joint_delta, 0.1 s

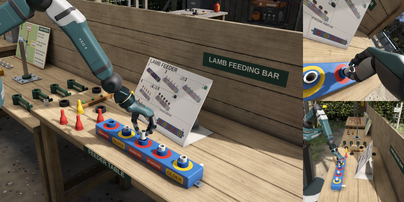R joints 25 49 101 -8 0, 612 -239 104, 0 0 -100, 91 -42 0, 16, tips 14 29 124, 24 61 126, 6 61 125. Torso joints 768. Base. Camera 168 -1169 698, 42 81 -41, 89 -45 1

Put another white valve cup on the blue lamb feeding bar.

R500500500500500485t500508498i499496499m500496499 B500500500
